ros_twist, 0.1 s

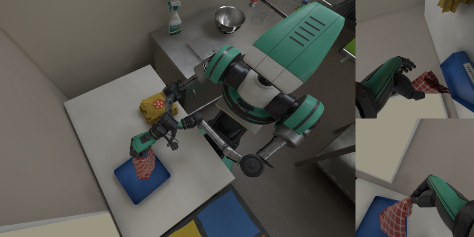R 597 -201 1136, 38 3 -93, 87 -35 34, 0, tips 9 40 125, 17 49 125, 3 53 127, -13 47 121, -27 49 109. L 450 -213 1040, 91 13 -39, -21 96 -16, 77, tips 15 -1 125, 21 -93 126, 4 -93 125, -13 -93 122, -27 -93 108. Base. Camera 639 19 1916, -35 -26 -90, -68 74 5

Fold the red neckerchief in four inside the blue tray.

right_twist: {linear: {x: 0.000, y: 0.000, z: 0.000}, angular: {x: 0.00, y: 0.00, z: 0.00}}
right_gripper: {position: 0.000}
right_thumb: {thumb_x: 0.000, thumb_y: 0.000, thumb_z: 0.000}
right_index: {index_x: 0.000, index_y: 0.000, index_z: 0.000}
right_middle: {middle_x: 0.000, middle_y: 0.000, middle_z: 0.000}
right_ring: {ring_x: 0.000, ring_y: 0.000, ring_z: 0.000}
right_little: {little_x: 0.000, little_y: 0.000, little_z: 0.000}
left_twist: {linear: {x: 0.008, y: 0.007, z: 0.000}, angular: {x: 0.00, y: 0.00, z: 0.00}}
left_gripper: {position: 0.072}
left_thumb: {thumb_x: 0.000, thumb_y: -0.050, thumb_z: 0.000}
left_index: {index_x: 0.000, index_y: 0.060, index_z: 0.000}
left_middle: {middle_x: 0.000, middle_y: 0.052, middle_z: 0.000}
left_ring: {ring_x: 0.000, ring_y: 0.042, ring_z: 0.000}
left_little: {little_x: 0.000, little_y: 0.040, little_z: 0.010}
cmd_vel: {linear: {x: 0.000, y: 0.000}, angular: {z: 0.00}}
